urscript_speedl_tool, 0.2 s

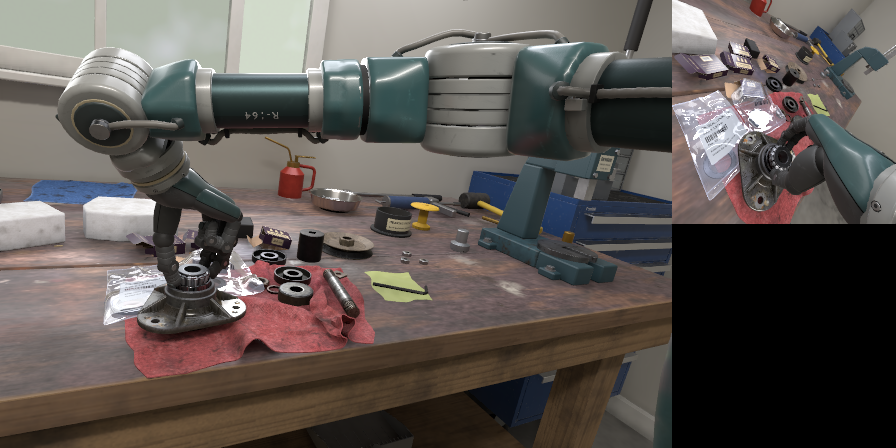R -144 218 499, 1 100 3, 55 -3 83, 34, tips 15 22 124, 24 71 125, 6 72 125, -10 43 56, -22 42 51. Camera 1147, 4 26 96, 99 -15 0

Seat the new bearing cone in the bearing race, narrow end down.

speedl(in_tool([-0.002, 0.000, 0.000, 0.00, 0.00, 0.00]), a=5)
rq_move(204)
set_thumb([0.000, 0.000, 0.000])
set_index([0.000, 0.000, 0.000])
set_middle([0.000, 0.000, 0.000])
set_ring([0.000, 0.000, 0.000])
set_little([0.000, 0.000, 0.000])
